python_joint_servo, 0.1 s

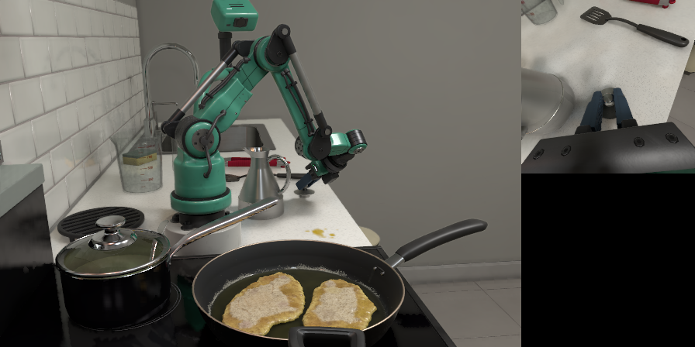R joints -28 46 155 48 106 77, 188 244 42, -57 51 -64, 67 75 0, 15. Camera 202 -867 368, -10 96 -26, 99 10 -2
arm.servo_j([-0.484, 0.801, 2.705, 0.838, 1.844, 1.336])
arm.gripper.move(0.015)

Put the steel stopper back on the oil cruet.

arm.servo_j([-0.481, 0.592, 2.545, 0.838, 1.843, 1.337])
arm.gripper.move(0.000)
